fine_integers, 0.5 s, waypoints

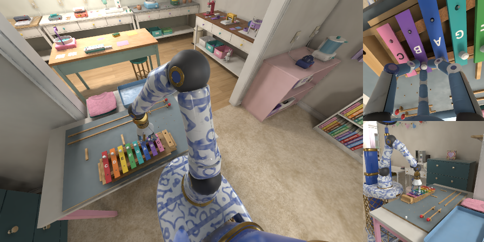R 406 124 73, 0 0 -100, 77 64 0, 18, tips 0 -17 146, 16 9 146, -13 7 146. Base. Camera 6 117 720, 53 -27 -80, -46 -89 0
40576,12450,7263,-13306,-28409,14,1771,0,-1719,14573,1598,868,14566,-1327,739,14597,0,0,0

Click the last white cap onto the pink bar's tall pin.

40838,11882,8729,-13305,-28407,14,3031,0,-2307,14632,1998,1168,14666,-2029,1129,14661,0,2,-1
